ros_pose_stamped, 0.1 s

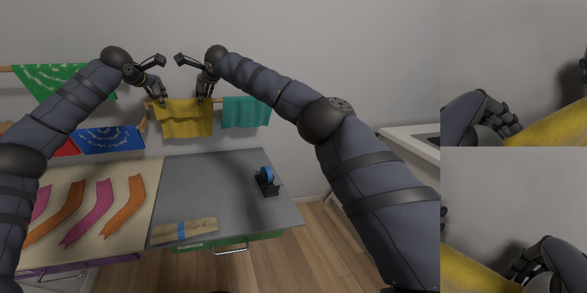R 738 87 1172, 17 26 -95, 97 14 21, 20, tips 15 28 125, 21 62 125, 4 64 125, -13 63 122, -28 60 109. L 718 227 1172, 23 -19 -95, -97 -13 -21, 21, tips 15 -27 125, 21 -62 126, 4 -64 125, -13 -64 123, -27 -60 109. Base. Head 0 39. Camera 137 0 1403, 78 0 -63, 0 -100 0
right_pose: {position: {x: 0.7381, y: 0.0870, z: 1.1722}, orientation: {x: -0.636, y: -0.756, z: -0.156, w: 0.018}}
right_gripper: {position: 0.0197}
right_thumb: {thumb_x: 0.0147, thumb_y: 0.0280, thumb_z: 0.1246}
right_index: {index_x: 0.0214, index_y: 0.0618, index_z: 0.1248}
right_middle: {middle_x: 0.0037, middle_y: 0.0637, middle_z: 0.1250}
right_ring: {ring_x: -0.0126, ring_y: 0.0629, ring_z: 0.1225}
right_little: {little_x: -0.0277, little_y: 0.0602, little_z: 0.1089}
left_pose: {position: {x: 0.7183, y: 0.2265, z: 1.1720}, orientation: {x: -0.737, y: 0.658, z: -0.154, w: 0.006}}
left_gripper: {position: 0.0210}
left_thumb: {thumb_x: 0.0148, thumb_y: -0.0271, thumb_z: 0.1254}
left_index: {index_x: 0.0212, index_y: -0.0621, index_z: 0.1258}
left_middle: {middle_x: 0.0040, middle_y: -0.0641, middle_z: 0.1255}
left_ring: {ring_x: -0.0127, ring_y: -0.0636, ring_z: 0.1228}
left_little: {little_x: -0.0272, little_y: -0.0596, little_z: 0.1090}
base: {forward: 0.0000, left: 0.0000, turn_left: 0.000}
head: {pan: -0.001, tilt: 0.681}

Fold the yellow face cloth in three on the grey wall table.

right_pose: {position: {x: 0.7366, y: 0.0871, z: 1.1746}, orientation: {x: -0.637, y: -0.755, z: -0.156, w: 0.018}}
right_gripper: {position: 0.0001}
right_thumb: {thumb_x: 0.0156, thumb_y: 0.0392, thumb_z: 0.1218}
right_index: {index_x: 0.0212, index_y: 0.0577, index_z: 0.1235}
right_middle: {middle_x: 0.0038, middle_y: 0.0613, middle_z: 0.1241}
right_ring: {ring_x: -0.0121, ring_y: 0.0583, ring_z: 0.1210}
right_little: {little_x: -0.0277, little_y: 0.0605, little_z: 0.1087}
left_pose: {position: {x: 0.7175, y: 0.2267, z: 1.1747}, orientation: {x: -0.738, y: 0.657, z: -0.154, w: 0.007}}
left_gripper: {position: 0.0029}
left_thumb: {thumb_x: 0.0148, thumb_y: -0.0350, thumb_z: 0.1234}
left_index: {index_x: 0.0209, index_y: -0.0588, index_z: 0.1249}
left_middle: {middle_x: 0.0041, middle_y: -0.0626, middle_z: 0.1252}
left_ring: {ring_x: -0.0123, ring_y: -0.0601, ring_z: 0.1217}
left_little: {little_x: -0.0271, little_y: -0.0589, little_z: 0.1087}
base: {forward: -0.0002, left: 0.0000, turn_left: 0.000}
